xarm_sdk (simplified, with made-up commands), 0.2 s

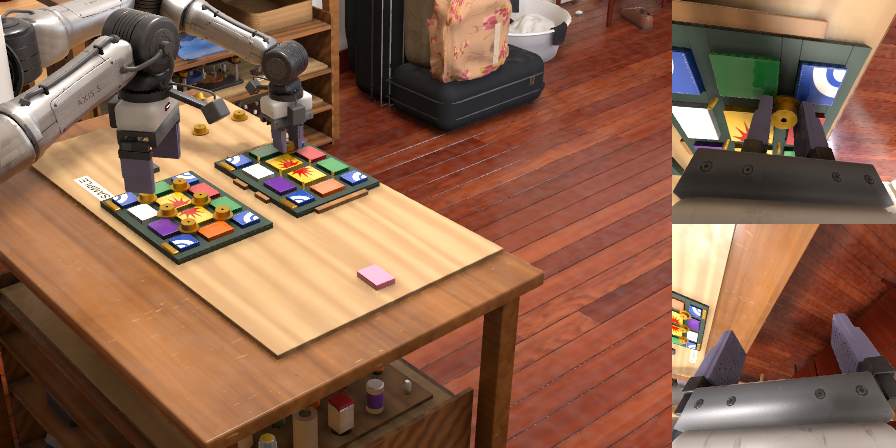R 460 -202 359, 0 0 -100, 0 -100 0, 94. L 461 542 49, 0 0 -100, 70 71 0, 26. Base. Camera 941 -1415 991, -17 85 -49, 98 19 -1
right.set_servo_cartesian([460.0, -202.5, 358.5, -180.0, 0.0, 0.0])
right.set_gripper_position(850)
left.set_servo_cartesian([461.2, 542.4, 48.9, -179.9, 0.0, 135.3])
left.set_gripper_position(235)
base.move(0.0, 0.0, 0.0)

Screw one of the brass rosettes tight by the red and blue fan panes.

right.set_servo_cartesian([460.2, -202.6, 358.6, -180.0, 0.0, 0.0])
left.set_servo_cartesian([461.3, 542.2, 49.0, -179.9, 0.0, 112.8])
left.set_gripper_position(142)
base.move(0.1, -0.1, 0.0)
